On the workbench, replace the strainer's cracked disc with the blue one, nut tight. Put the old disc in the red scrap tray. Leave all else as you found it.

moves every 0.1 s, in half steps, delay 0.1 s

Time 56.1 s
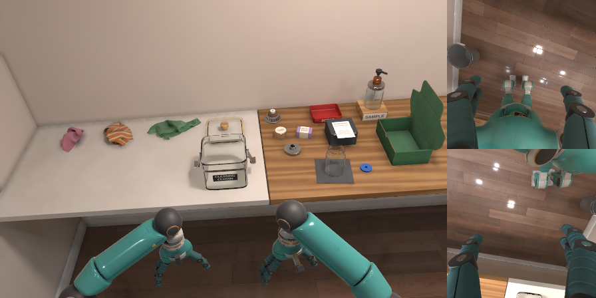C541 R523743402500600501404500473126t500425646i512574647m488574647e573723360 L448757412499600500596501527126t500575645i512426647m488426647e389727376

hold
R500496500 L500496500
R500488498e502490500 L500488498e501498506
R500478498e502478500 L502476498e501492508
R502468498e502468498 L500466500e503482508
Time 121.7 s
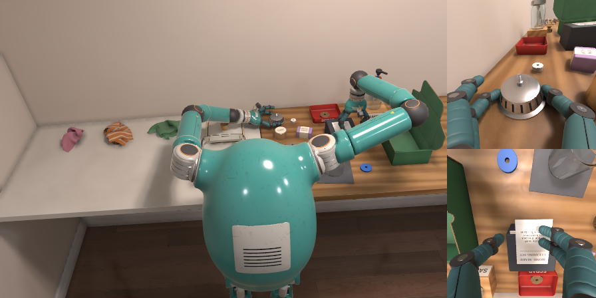C541 R618774587500600501400500494056t500463646i512536646m488536646e643708514 L540800649592532524521513403078t500541646i512431647m488460647e447741585

R528508393
R526522403498500502500
R522538420 L502512498m500504500
R514550447 Lm500506500
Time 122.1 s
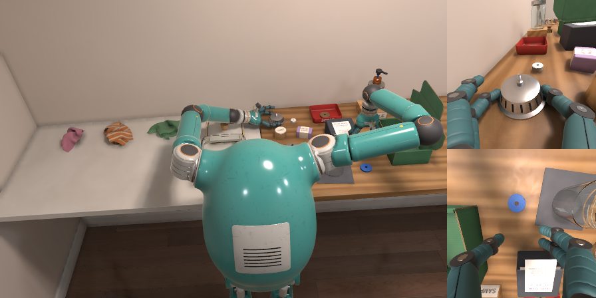C541 R624777565499600501400499494056t500463646i512536646m488536646e642707491 L540800649592532524521514403078t500541646i512431647m488460647e447741585

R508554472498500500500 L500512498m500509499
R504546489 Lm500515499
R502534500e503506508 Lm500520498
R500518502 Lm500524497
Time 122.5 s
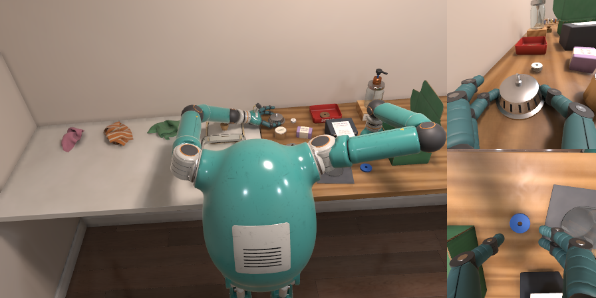C541 R625788559499600500400499494056t500463646i512536646m488536646e642707490 L540800648592532524520513403078t500539646i512431647m488457647e447741585

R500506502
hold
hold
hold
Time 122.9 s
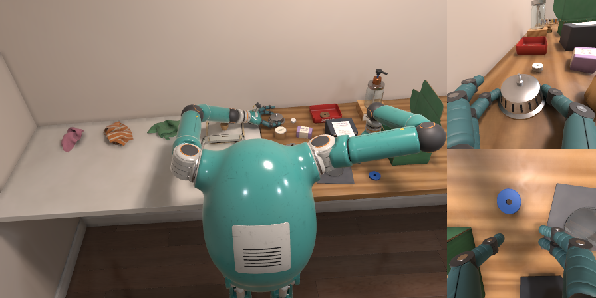C541 R625789559499600500400499494056t500463646i512536646m488536646e642708490 L540800649592532524521514403078t500541646i512431647m488460647e447741585

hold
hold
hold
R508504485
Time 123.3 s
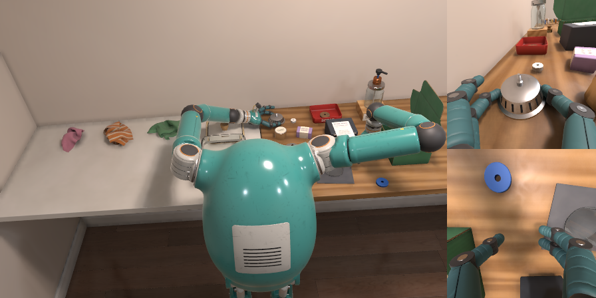C541 R625789559499600500400499494056t500463646i512536646m488536646e642707490 L540800649592532524521514403078t500541646i512431647m488460647e447741585

R517508465
R526510445
R532510432e477496429
R535514426498500502500e473498427
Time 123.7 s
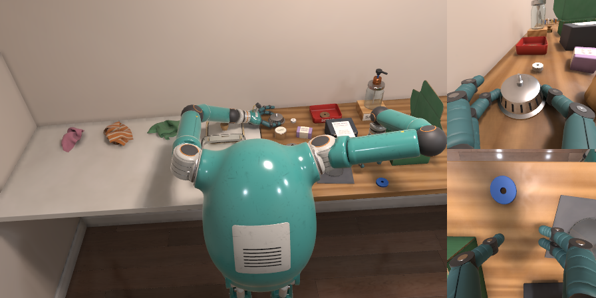C541 R629791549499600500400499494056t500463646i512536646m488536646e638706478 L540800649592532524521514403078t500541646i512431647m488460647e447741585

R532518432e472498437
R523528450e480496463
R512534472e491488491
R506532487e500484510
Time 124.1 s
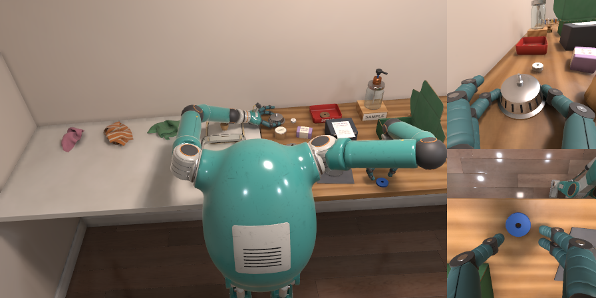C541 R635796536498600500400498494056t500463646i512536646m488536646e634705470 L540800649592532524521514403078t500541646i512431647m488460647e447741585

R504524497e504488514
R500512500e503494510
R498508500
L502514498
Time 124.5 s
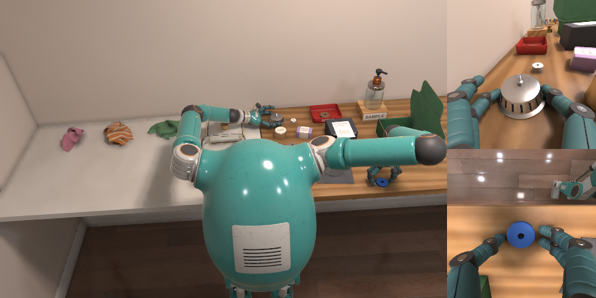C541 R636799535499600500400499494056t500463645i512536646m488536646e634703472 L540800649592532524521514403078t500541646i512431647m488460647e447741585

hold
hold
R502506500t500499501
R506506497m500501501
hold
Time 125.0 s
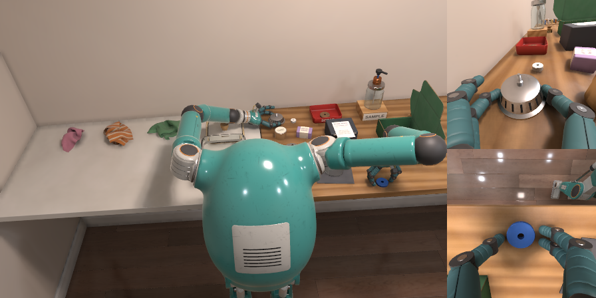C541 R636799535499600500400499494055t500464645i512536646m488537646e634703472 L540800649592532524521513403078t500541646i512431647m488460647e447741585

L502512498
Rt500497501
Rt500496501
Rt500503500i500496500m500496500
R502506498t500505500i500490500m500489500
Ri500495500
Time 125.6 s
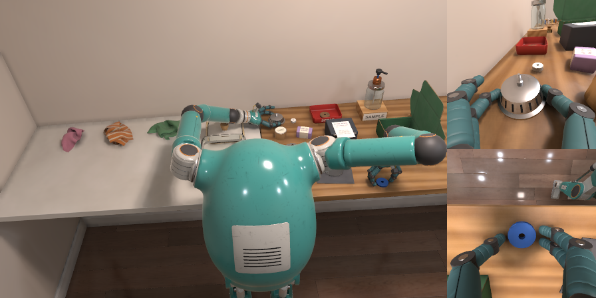C541 R636799535499600500400499494054t500465646i512534647m488536647e634703471 L540800649592532524521514403078t500541646i512431647m488460647e447741585

Rt500505500i500495500m500495500
Rt500505500i500496500m500495500
Rt500505500
Rt500505500
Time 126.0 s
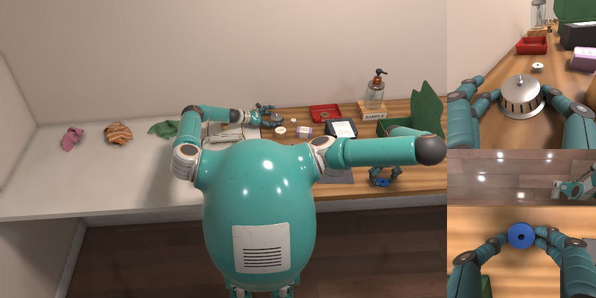C541 R637799535499600500400499494044t500468646i512528647m488529647e634703471 L540800649592532524521514403078t500541646i512431647m488460647e447741585

Rt500503499m500498499
Rt500507499i500496499m500496499
Rt500508498i500494499m500495499
R498502500m500496499
R497482505t500509498i500494499m500496499
R494458515500496502500
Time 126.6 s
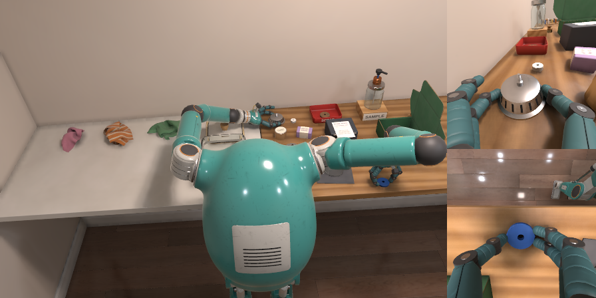C541 R636799535499600499400499494041t500469645i512527647m488527646e633703471 L540800649592532524521514403078t500541646i512431647m488460647e447741585

R490438538500490500500m500495499
R483430561500486500500i500493498
R477434585500482500500e529510556
R473442599500480500500e537514581
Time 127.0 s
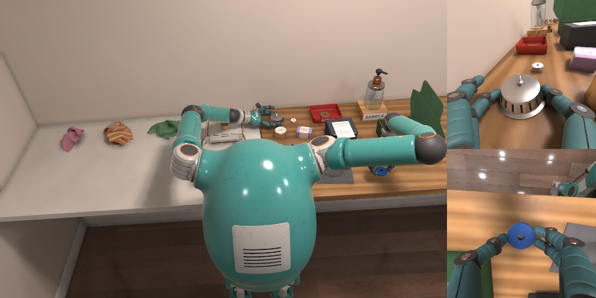C541 R633785545499600500401499486040t500469645i512527647m488527646e636703477 L540800649592532524521514403078t500541646i512431647m488460647e447741585

R470448606498480500500e535514598
R466452606498478500500
R458460606500476500500
R451468605502476500500
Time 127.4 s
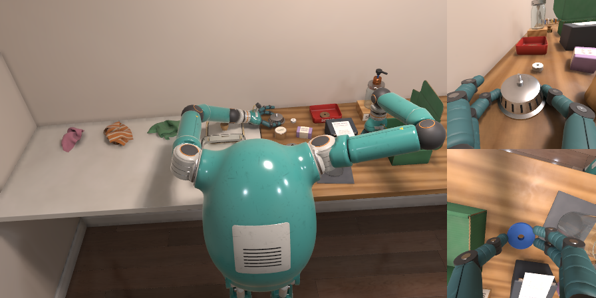C541 R626773568499600499405498469040t500469645i512526646m488527646e643706500 L540800649592532524521514403078t500541646i512431647m488460647e447741585

R439482602502476500500
R430492598500476500500
R425500592500476500500
R421504591502474500500
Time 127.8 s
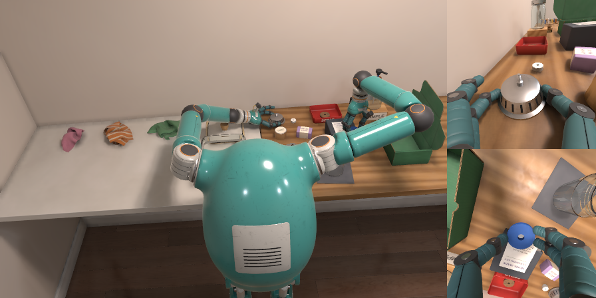C541 R612769590499600499412498452040t500469645i512526646m488527646e641710526 L540800649592532524521514403078t500541646i512431647m488460647e447741585

R421506591502474500500e462514611
R421506591500474500500e452510609
R421506591500474500500e443512604
R418508587502474500500e436512597
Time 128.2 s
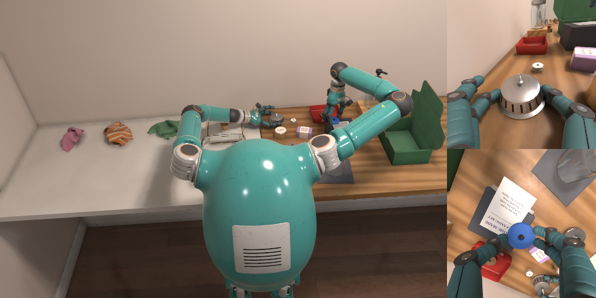C541 R595770610499600498424498436040t500469645i512526646m488527646e631713550 L540800649592532524521514403078t500541646i512431647m488460647e447741585

R414512584502474500500
R409516581502476500500
R406522573500476500500
R405522569502476500500
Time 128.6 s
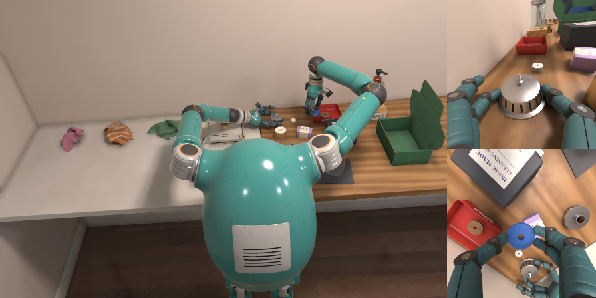C541 R575773628500600498437499422040t500469645i512526646m488527646e614717569 L540800649592532524521514403078t500541646i512431647m488460647e447741585

R405522567502478502500
R405522567502480502500e395516556
R412524560502482500500e394514547
R421524553502484500500e398518536
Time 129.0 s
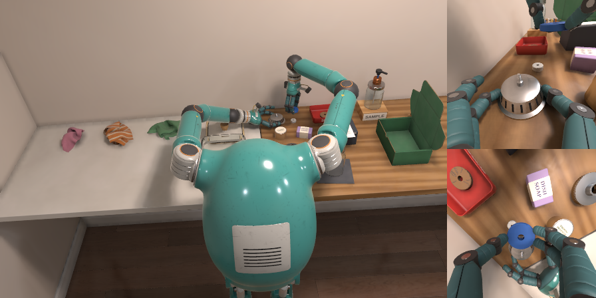C541 R554777643500600499451499413040t500469645i512526646m488527646e591721582 L540800649592532524521514403078t500541646i512431647m488460647e447741585

R438526544502488500500
R455528533502490500500
R475528520
R489526510500498500500
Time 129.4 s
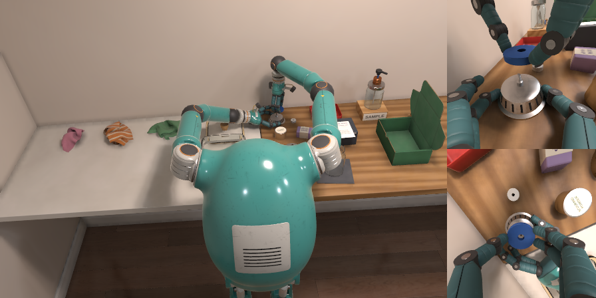C541 R542783651500600499459499409040t500469645i512526646m488527646e575726586 L540800649592532524521514403078t500541646i512431647m488460647e447741585

R499514504
hold
hold
hold
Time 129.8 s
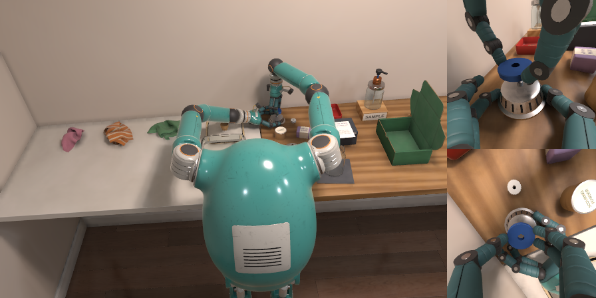C541 R541786652500600499459499409040t500469645i512526646m488527646e574727586 L540800649592532524521514403078t500541646i512431647m488460647e447741585

R500504500
R500506498
R499506496
hold
R500504502
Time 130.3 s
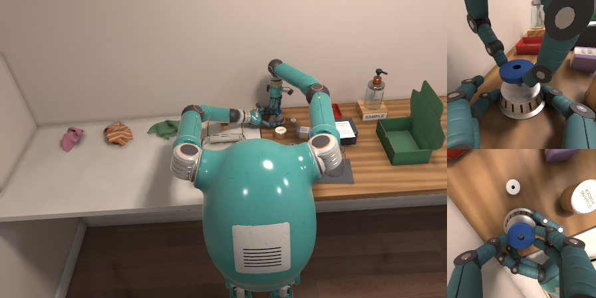C541 R541786651500600499459499409040t500469645i512526646m488527646e575727586 L540800649592532524521514403078t500541646i512431647m488460647e447741585

R500508502
R500510500
R502510500
R502510502
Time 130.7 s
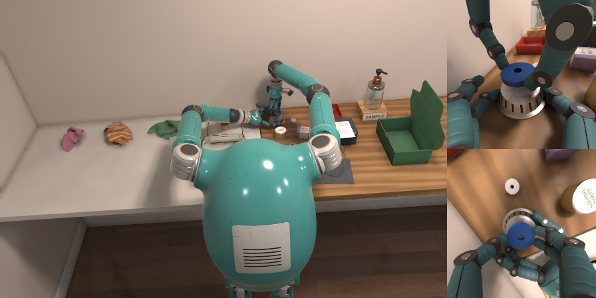C541 R541788651500600499459499409040t500469645i512526646m488527646e575728586 L540800649592532524521514403078t500541646i512431647m488460647e447741585

R500510502
R500510502
R500510502
R500510502
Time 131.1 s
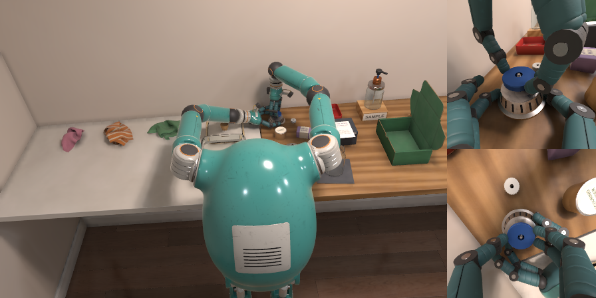C541 R541790651500600499459499409040t500469645i512526646m488527646e575729586 L540800649592532524521514403078t500541646i512431647m488460647e447741585

R500510500
R500512500
R500512502
R500508502
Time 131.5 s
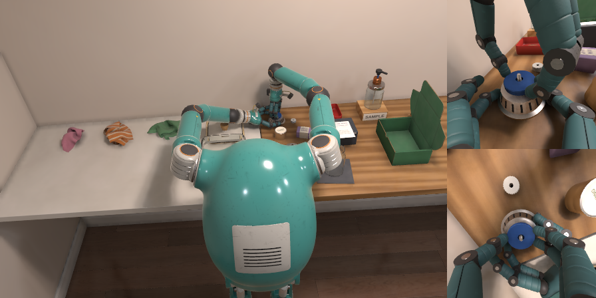C541 R541792651500600499459499409040t500469645i512526646m488527646e575730586 L540800649592532524521514403078t500541646i512431647m488460647e447741585

hold
hold
R500502500500502500500t500504499i500497499m500498499
R500500502t500501500i500500501m500500501
R500500502500502500500t500499500i500502500m500502500
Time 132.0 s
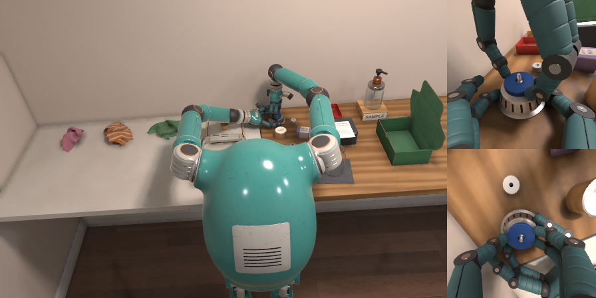C541 R541792651500600499459499409041t500469645i512527646m488527646e575730586 L540800649592532524521514403078t500541646i512431647m488460647e447741585

R500498502500502500500t500497500i500503500m500503500
R502484502500500500500
R506468501500496500500
R530462495t500501500i500502500m500502500
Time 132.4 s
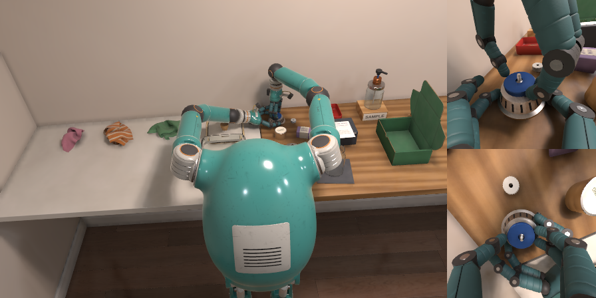C541 R541790651500600499458499409046t500467645i512530647m488530647e575728586 L540800649592532524521514403078t500541646i512431647m488460647e447741585

R555466490t500501500i500502500e559472489
R569482487500500502500
R571498487m500501500
R561508489
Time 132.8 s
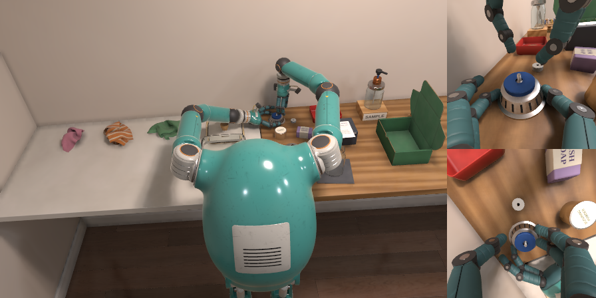C541 R553784649500600500459500409047t500467645i512531647m488531647e590725583 L540800649592532524521514403078t500541646i512431647m488460647e447741585

R547514491
R528518496
R512520498500500500500
hold
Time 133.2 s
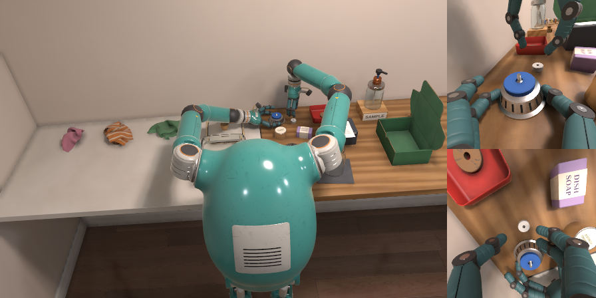C541 R562787647500600500459500409048t500467645i512532647m488532647e596726581 L540800649592532524521514403078t500541646i512431647m488460647e447741585

hold
R500502502
hold
hold
hold
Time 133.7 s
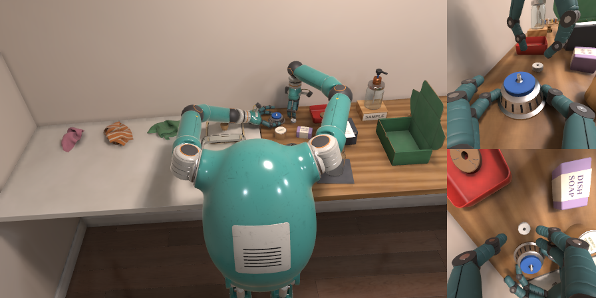C541 R562788647500600500460500409048t500467645i512532647m488532647e596727581 L540800649592532524521514403078t500541646i512431647m488460647e447741585

R500516498t500505500i500495500m500495500
R498530498
R498538498i500495500m500495500
R498536498t500503500
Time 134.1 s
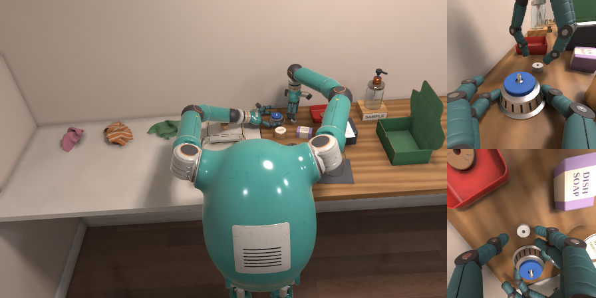C541 R561793646500600500459500409039t500471645i512527647m488527647e596729581 L540800649592532524521514403078t500541646i512431647m488460647e447741585

R500530500t500513497i500490498m500491498
R500520500t500503499i500497499m500497499
R500510500t500510497i500492498m500491498
Rt500495502i500504501m500503501
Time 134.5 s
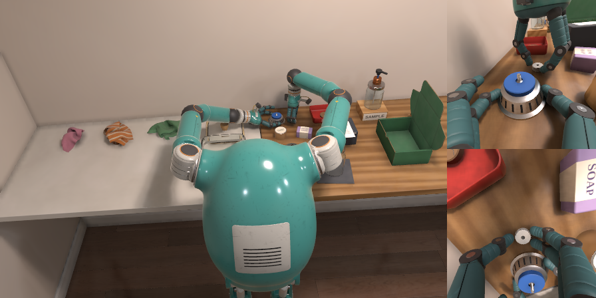C541 R561797646500600500459500409025t500479644i512521645m488521645e596732581 L540800649592532524521514403078t500541646i512431647m488460647e447741585

R500502502
hold
Rt500503501i500497501m500497501
Rt500505500
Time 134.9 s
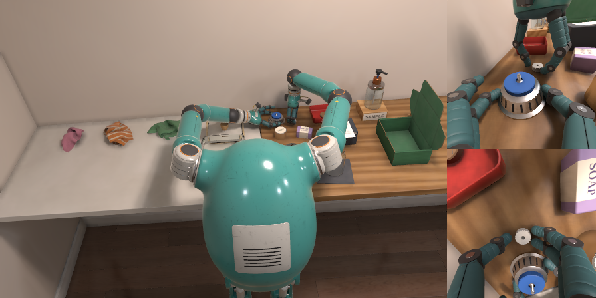C541 R561798646500600500459500409032t500475646i512524647m488524647e596732581 L540800649592532524521514403078t500541646i512431647m488460647e447741585

Rt500506500i500495500m500495500
Rt500505500i500494500m500494500
Rt500503499i500498499m500498499
Rt500508497i500494498m500494498
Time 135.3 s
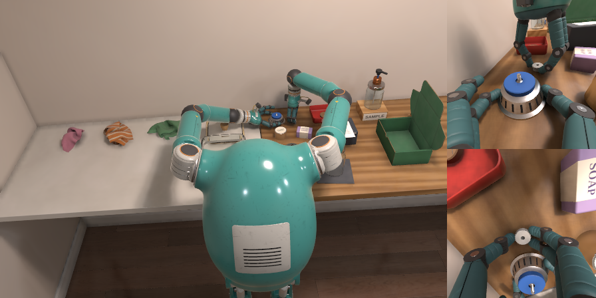C541 R561798646500600500459500409020t500481646i512518647m488518647e596732581 L540800649592532524521514403078t500541646i512431647m488460647e447741585

Rt500514494i500490496m500490496
Rt500516493i500487495m500487495
R500498502e500490498
R496484503500498500500
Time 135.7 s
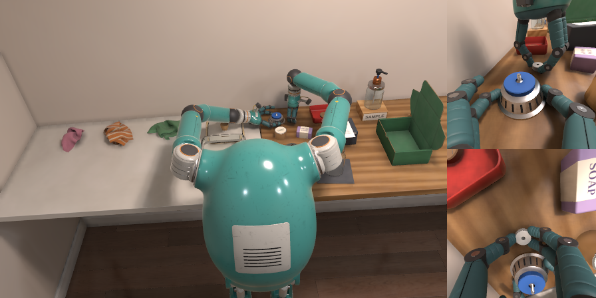C541 R561797646500600500459500409016t500484644i512517646m488517646e596731581 L540800649592532524521514403078t500541646i512431647m488460647e447741585

R488466504500492500500
R467458509500470500500
R446454516500446500500
R434456520500436500500
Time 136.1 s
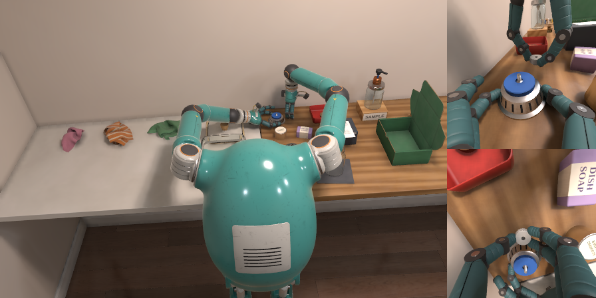C541 R554788648500600500481500402016t500484644i512517646m488517646e590727583 L540800649592532524521514403078t500541646i512431647m488460647e447741585

R436464520500436500500
R446478516500448500500
R457490513500464500500
R475506508500482500500
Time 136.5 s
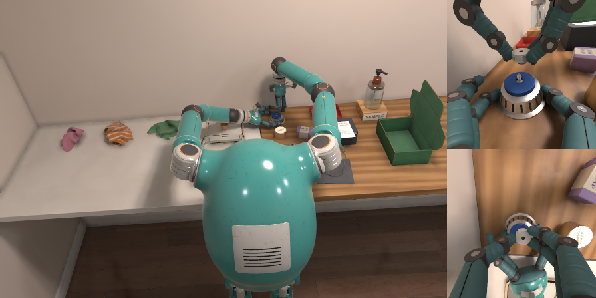C541 R542783652500600500520500402016t500484644i512517646m488517646e577726586 L540800649592532524521514403078t500541646i512431647m488460647e447741585

R490516503500494500500
R498514502
hold
hold
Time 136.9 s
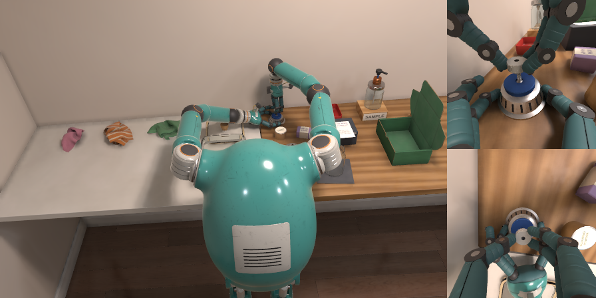C541 R541785652500600500523500403016t500484644i512517646m488517646e575727586 L540800649592532524521514403078t500541646i512431647m488460647e447741585

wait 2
R500504500
R500508500
R502510502
R502510502
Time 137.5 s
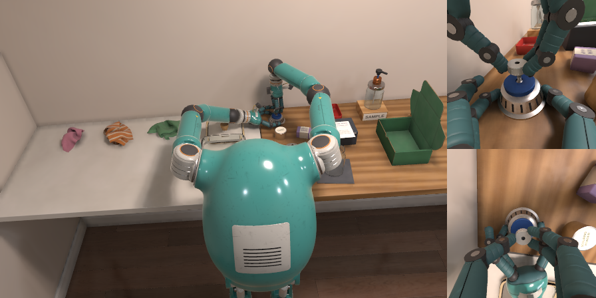C541 R541786652500600500523500403016t500484644i512517646m488517646e575728586 L540800649592532524521514403078t500541646i512431647m488460647e447741585

R500510502
R500510500
R500510500
R500508502
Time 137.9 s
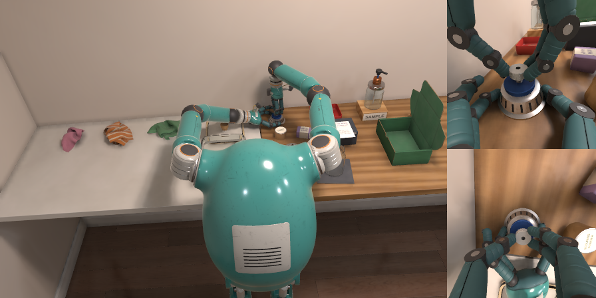C541 R541788652500600500523500403016t500484644i512517646m488517646e576729586 L540800649592532524521514403078t500541646i512431647m488460647e447741585

hold
hold
R500504502500522500500e500494500
R500506502500548500500
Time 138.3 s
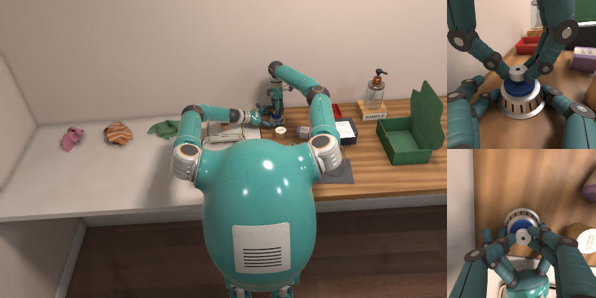C541 R541788652500600500516500401016t500484644i512517646m488517646e575728586 L540800649592532524521514403078t500541646i512431647m488460647e447741585

R502504502500576500500
R502504502500598500500
R502506500502608500500e504496501
R502506500502612500500
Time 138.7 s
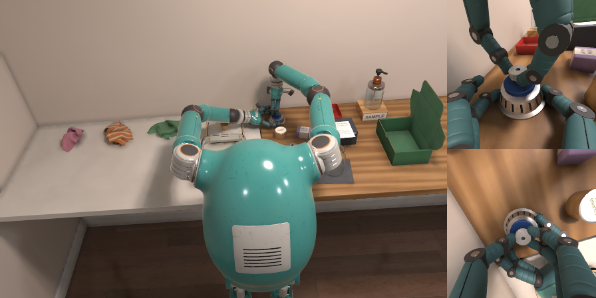C541 R541788652500600500451500413016t500484644i512517645m488517645e576728586 L540800649592532524521514403078t500541646i512431647m488460647e447741585

R500504500500612500500
R500504500500612500500
R500506500500610498500e500496498
R498504500500610498500
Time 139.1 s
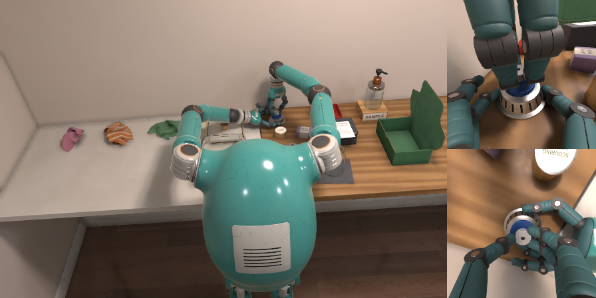C541 R542788652500600500402500478016t500484644i512517645m488516645e576727586 L540800649592532524521514403078t500541646i512431647m488460647e447741585

R498504500502610500500
R498506500502610500500
R498504500500610500500e498496500
R498504500500612500500
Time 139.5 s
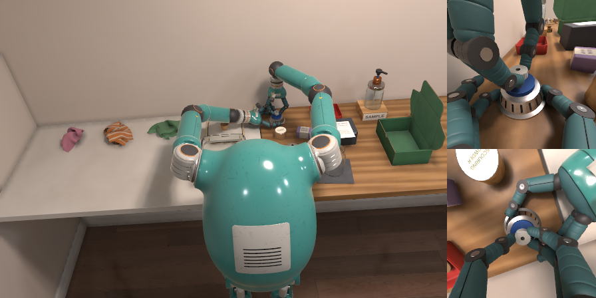C541 R541788651500600500418500557016t500483644i512516645m488516645e576727586 L540800649592532524521514403078t500541646i512431647m488460647e447741585

R496504501502612500500
R496504503502610500500e496496501
R496504503500610500500
R496504503500610500500
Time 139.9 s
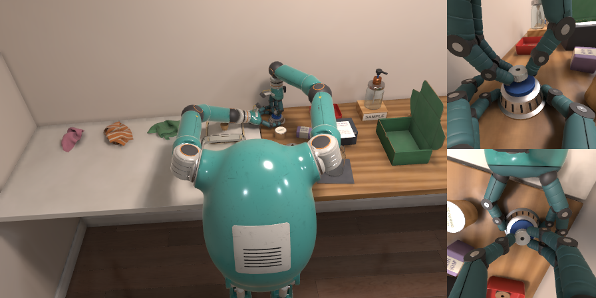C541 R541788651500600500487500599016t500483645i512516645m488516645e576726586 L540800649592532524521514403078t500541646i512431647m488460647e447741585

R496504503500610500500i500490497m500489497
R496504503502612498500e494494501
R499504504502612498500 L500514498
R499506504500610500500
